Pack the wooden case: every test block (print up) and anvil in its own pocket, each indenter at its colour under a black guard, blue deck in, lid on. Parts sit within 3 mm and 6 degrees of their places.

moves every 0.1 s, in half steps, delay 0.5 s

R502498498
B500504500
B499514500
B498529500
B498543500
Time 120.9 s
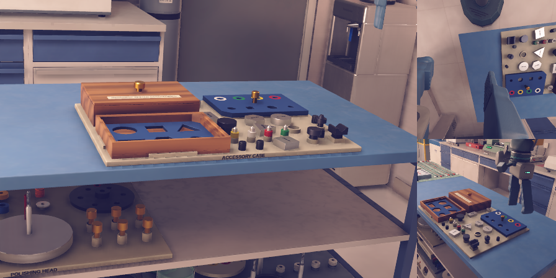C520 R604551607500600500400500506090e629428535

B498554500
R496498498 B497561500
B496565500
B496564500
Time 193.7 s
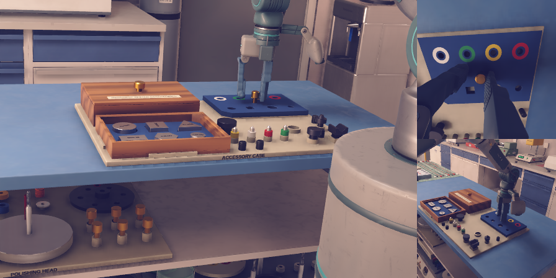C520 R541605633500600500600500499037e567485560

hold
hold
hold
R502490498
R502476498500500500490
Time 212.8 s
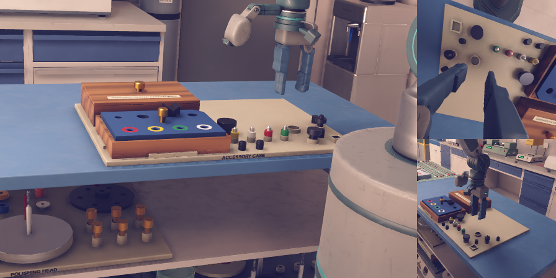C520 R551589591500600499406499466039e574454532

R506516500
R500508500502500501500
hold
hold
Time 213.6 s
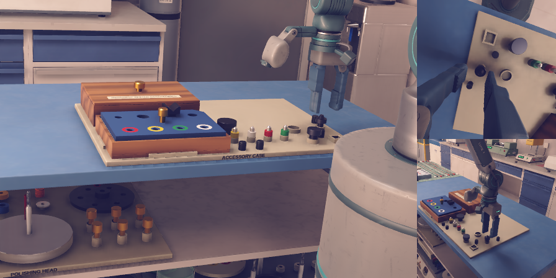C520 R571600597500600500406500466039e582459542

R501502496
R501506496
R501518496
R501526498
R501532498
R501530498500500500500
R503520497
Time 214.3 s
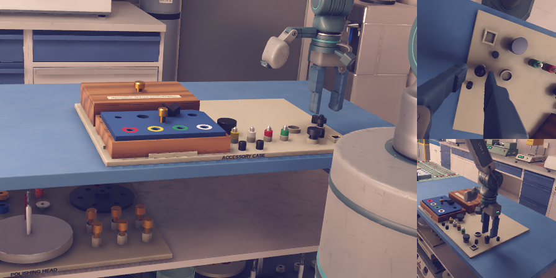C520 R571601597500600500406500466039e582459542

R504508499
hold
R504498499
R503498499
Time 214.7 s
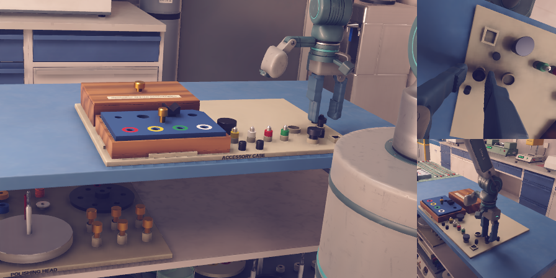C520 R571606596500600500406500466039e582462545

hold
hold
R501498498500500500476
hold
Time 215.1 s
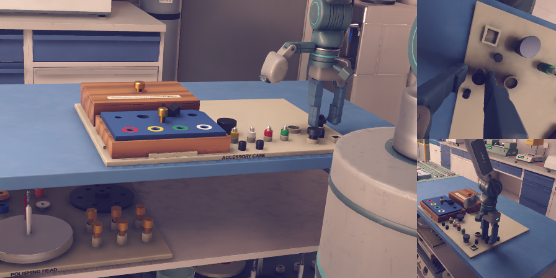C520 R571609597500600500406500466039e581464547

hold
hold
hold
hold
R501492498
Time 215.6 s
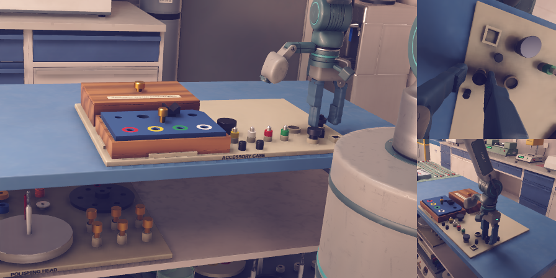C520 R571609597500600500406500466039e582464547

R501486498
R501478496
R501472496
R495464496500498500500
R486454493500494500500
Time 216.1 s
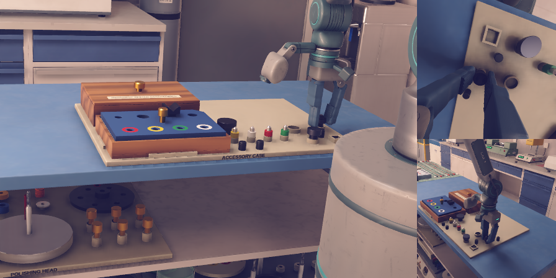C520 R571609597500600500406500466024e582464547

R465448485500486500500
R442448478500476500500
R420456469500466500500
R404462464500460500500
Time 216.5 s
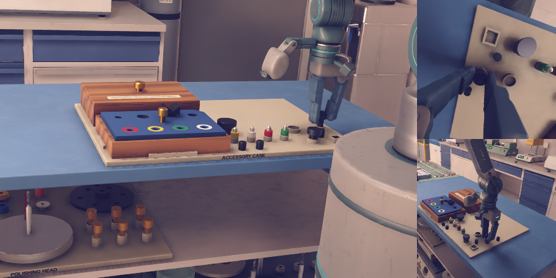C520 R571606596500600500406500466024e582462545

R396468461499456502500
R392472461499456502500
R392478460499456502500
R392484462499456501500
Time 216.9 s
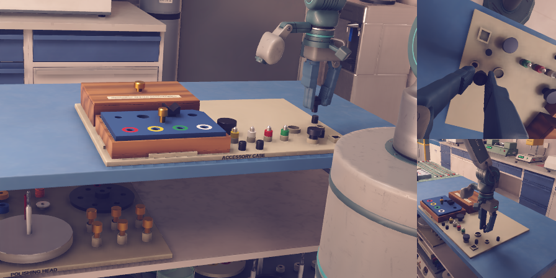C520 R565596594500600500409500458024e580456538

R393490461499454501500
R392494462498454501500
R392496460499456503500
R392498460501456502500
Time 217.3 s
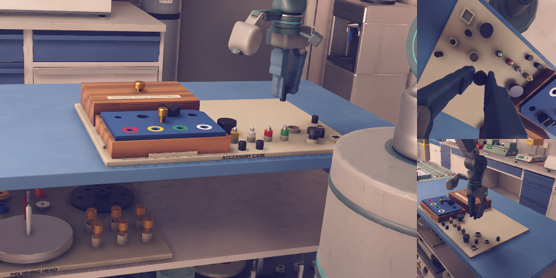C520 R544590587501600500425500433024e571454531

R392498460501456502500
R393496462499456503500
R394498460499456502500
R394496461500456502500
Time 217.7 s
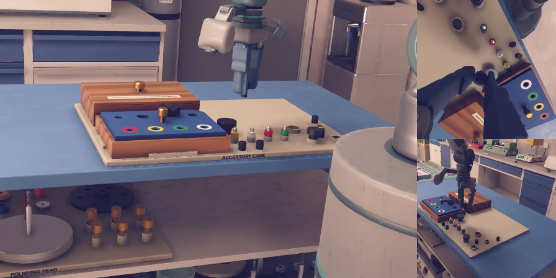C520 R522588580501600500450500413024e560455526

R392498460500456502500
R392500462500456502500
R401508464500458500500
R411518467500462500500
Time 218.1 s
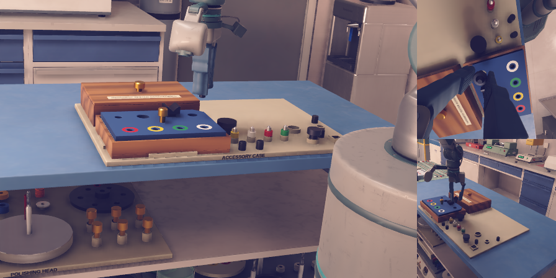C520 R500588572501600500479500402024e549459523

R430526473500470502500
R453528480500480502500
R476526489501490502500
R491520495501496503500
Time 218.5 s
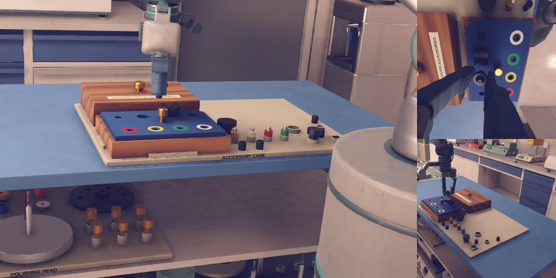C520 R478588565501600500510500401024e538465520

R499512497
hold
hold
hold
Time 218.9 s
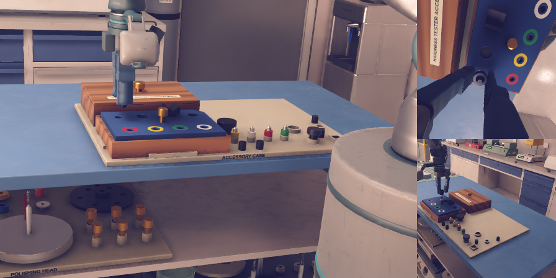C520 R463593560501600500532499405024e528473519

hold
hold
hold
R504498499
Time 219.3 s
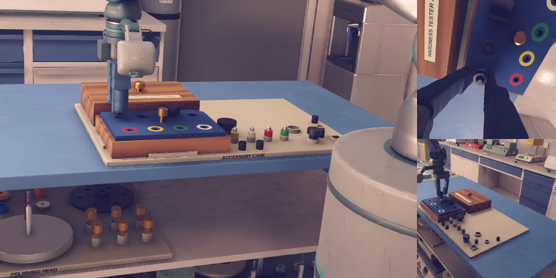C520 R461597559500600500533500406024e527475519

R504498501
R504504501
R503510499
R503516499
R501514498
R503510499
hold
R503496499500500500500
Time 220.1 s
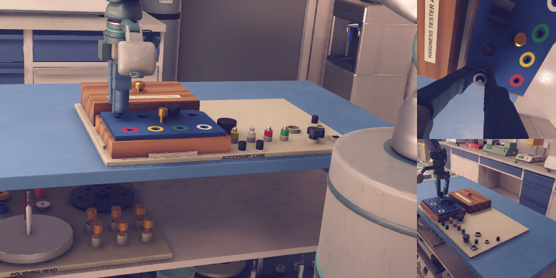C520 R462597560500600500533500406024e527475519

hold
hold
R503498499500500500532
hold
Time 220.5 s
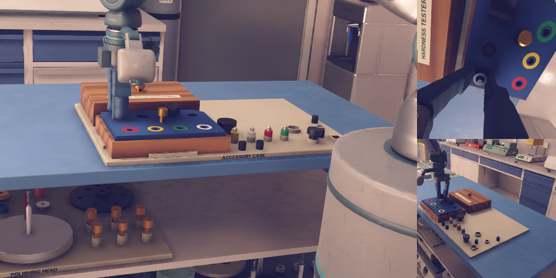C520 R461601560500600500533500406024e525477520

hold
hold
hold
hold
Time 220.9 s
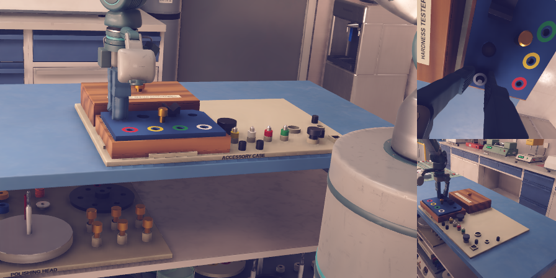C520 R461601560500600500533500406024e525477520

R503488497
R505474493
R509460493
R516452497
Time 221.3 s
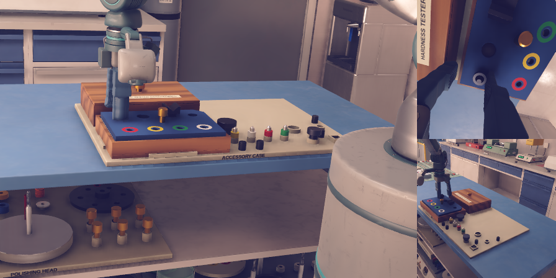C520 R462601560500600500533499406057e525478520

R534454506
R553458512
R575468516
R589478519
R596488522
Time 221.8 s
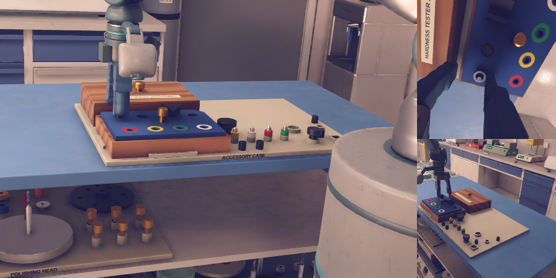C520 R462597559500600500533500406057e527475519

R596496522
R596502522
R598510522
R598518522
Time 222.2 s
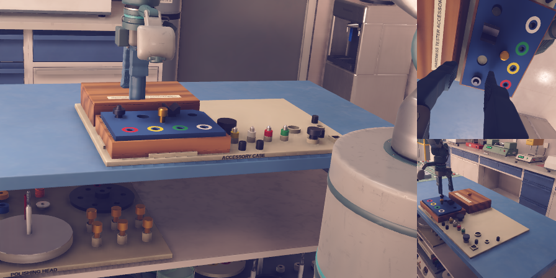C520 R472589561500600500533500406057e535467519

R599526520
R593530520
R585532518
R566530513
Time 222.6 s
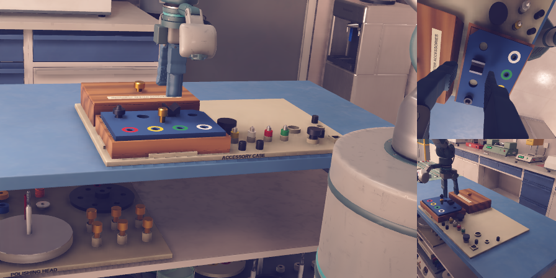C520 R491588566500600500534500406057e545460520

R546530508
R524524504
R511520500
R504512499
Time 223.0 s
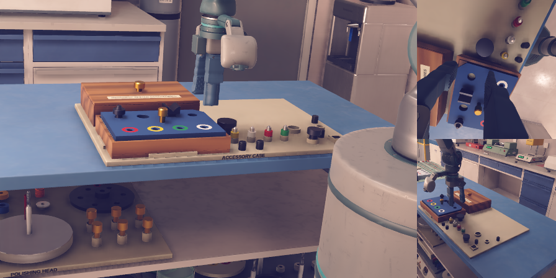C520 R510594571500600499534500406057e553457524

R503506499502500501500
hold
hold
hold
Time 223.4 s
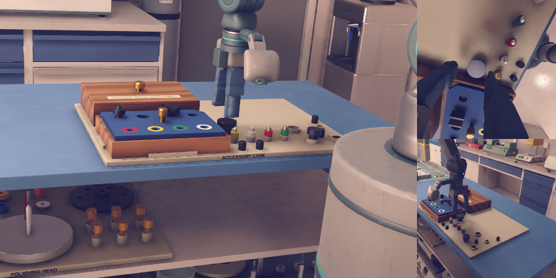C520 R520599573500600499534499406057e555459529

R501496498
hold
hold
R501500496
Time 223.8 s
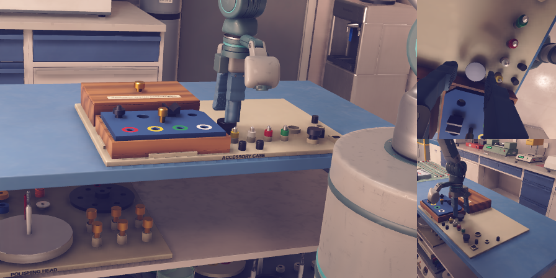C520 R520602573500600500534500406057e554460530

R501504496501500498500
R501520498
R503530499
R502526501
R501510503
hold
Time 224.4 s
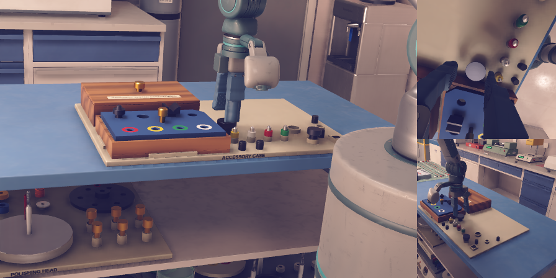C520 R520602573500600500534500406057e554460530

hold
hold
R501498498500500500476
hold
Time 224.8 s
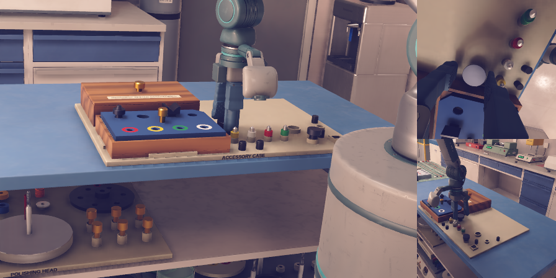C520 R520607573501600500534500406057e552463532

hold
hold
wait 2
R503490497
R503476497
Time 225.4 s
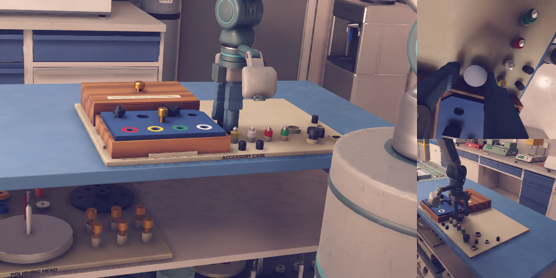C520 R520607574501600500534500406044e552463532

R497458497
R487440495500502500500
R469430491500504500500
R450432485500508500500
R433442479500512500500
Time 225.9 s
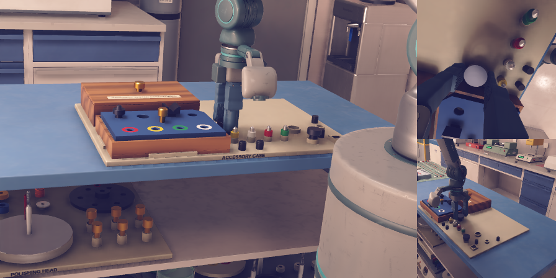C520 R520607574501600500534500406043e552463532

R419450476499514502500
R411458476501514502500
R410464474501514502500
R410474474500514502500
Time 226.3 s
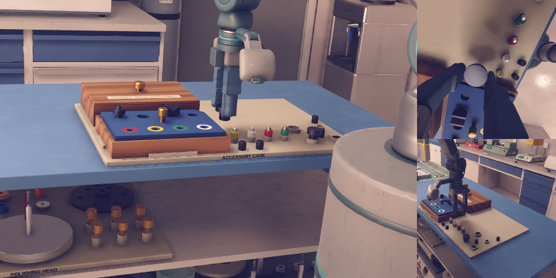C520 R517597573501600500532500405043e554458527

R409486474500514502500
R413500476500514502500
R423514475500512502500
R440526480500510502500
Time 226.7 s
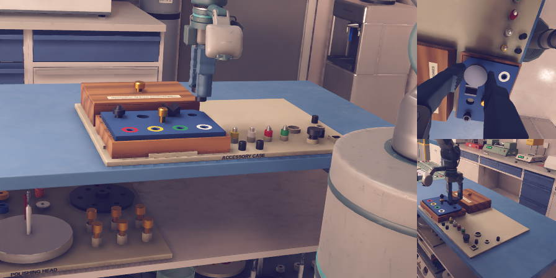C520 R501587569501600500523500403043e550457521

R461534488502506502500
R480532494502504502500
R494526495
R500518496
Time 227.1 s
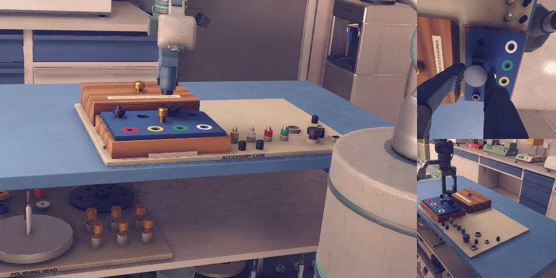C520 R483585564501600500513500401043e542461519

R502516496
R502510498
hold
hold
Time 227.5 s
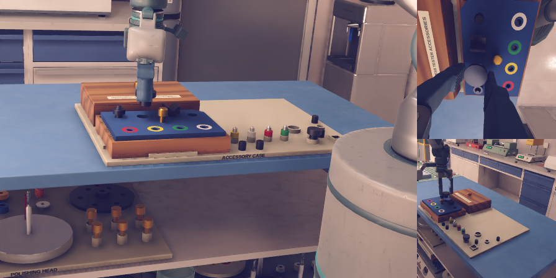C520 R473592562501600500508500400043e535467519

hold
hold
hold
hold
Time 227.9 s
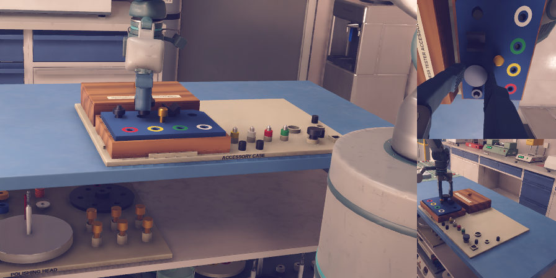C520 R473596561500600500508500400043e533469520

hold
R500496498
R498498498
R498504498
R500510498
R502514498
R504516498
R504510498
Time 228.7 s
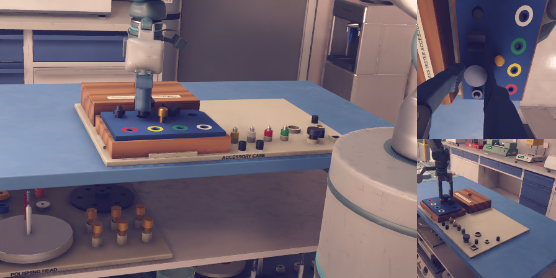C520 R473596561500600500508500400043e533469520

R502502498
hold
hold
R502498498500500500510
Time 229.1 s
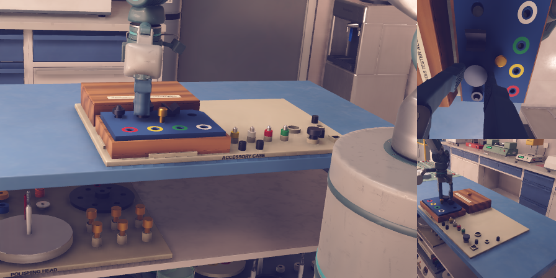C520 R473599561500600500508500400043e532471521

hold
hold
hold
R502492496
R502484494
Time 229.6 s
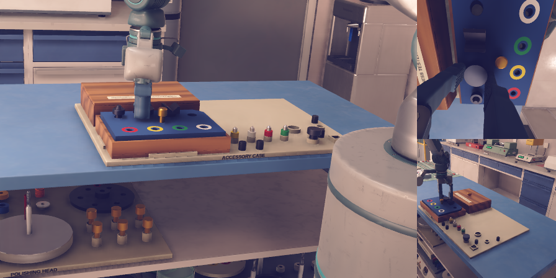C520 R473600561501600500508500400043e531472521

R503476492
R502468494
R506462496
R516456499
R536458503500498500500
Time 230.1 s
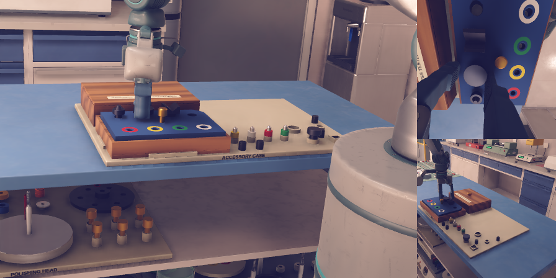C520 R473599561501600500508500400053e531472521

R560466505500496500500
R580478507500492500500
R596486507500492500500
R604494509500492498500
